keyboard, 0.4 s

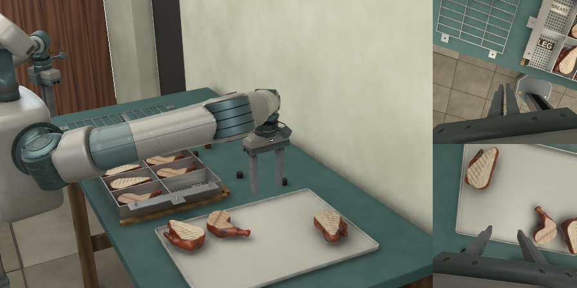R 105 819 1540, 0 100 0, -89 0 -45, 71. L -632 730 1996, 0 100 0, 78 0 -63, 7. Base. Camera 929, -2 40 91, 100 5 0

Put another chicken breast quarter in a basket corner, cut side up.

R> d87 s71 e12 L> z2
